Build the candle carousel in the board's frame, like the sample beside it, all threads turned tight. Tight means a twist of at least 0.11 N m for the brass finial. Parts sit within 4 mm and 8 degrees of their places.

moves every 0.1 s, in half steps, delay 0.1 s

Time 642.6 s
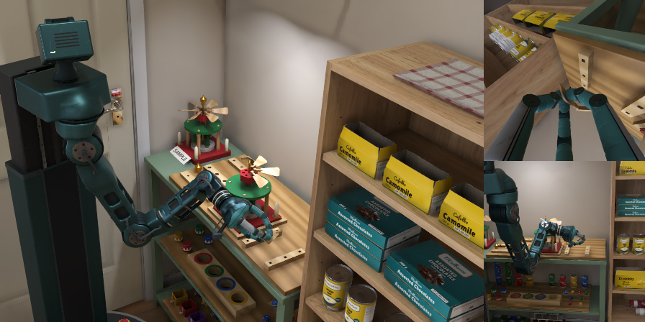C529 R526765612584546473511534593000t500494651i509505653m494503651e429777626

R430436588463488440500
R433436591465488444500
R442438595464488447500
R450444597466488450500
R461454596468488458500
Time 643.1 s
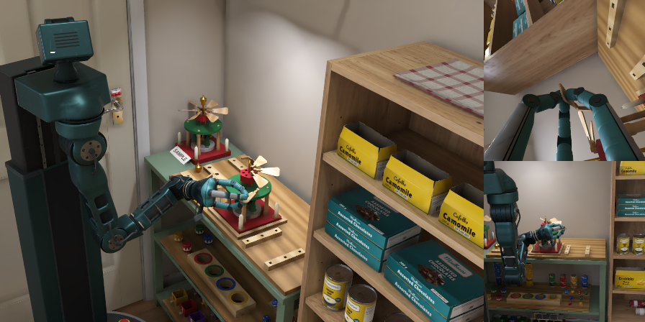C529 R509747635597491476525553581000t500494651i509505653m494503651e409782625

R470462591471488463500
R482476571479490473500
R492492548487494484500
R498502526493496492500
R500506513
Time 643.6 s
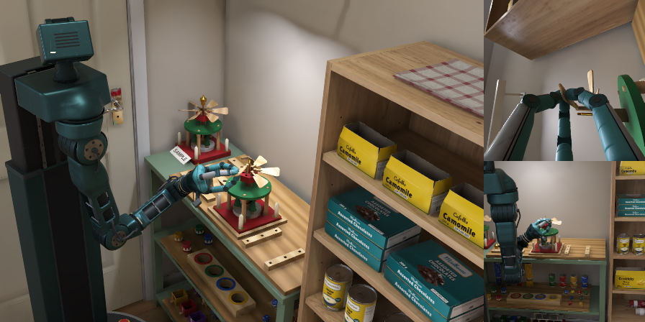C529 R503739653593464487533560573000t500494651i509505653m494503651e409782628

hold
hold
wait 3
R500506500499500498500
R500512500
R499518498501500497500
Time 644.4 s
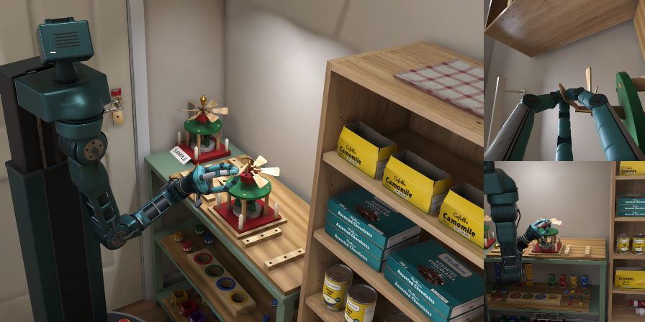C529 R503741654592463488534560572000t500494651i509505653m494503651e409782628

R499520498
R500522500
R500522500
R500514500
R500506500
